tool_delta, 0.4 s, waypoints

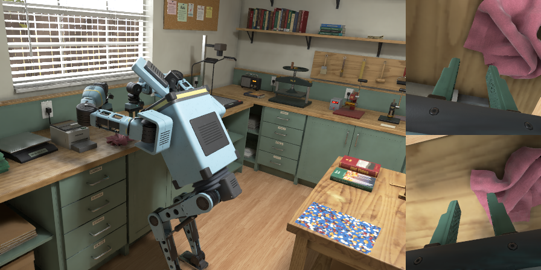R -388 614 1877, 0 100 0, -55 0 -84, 37. L -556 614 1843, 7 99 11, 81 1 -58, 37. Base. Camera 735, 2 34 94, 100 -7 0

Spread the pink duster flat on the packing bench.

R505510566500501526497 L510495576499501514497 B500500500
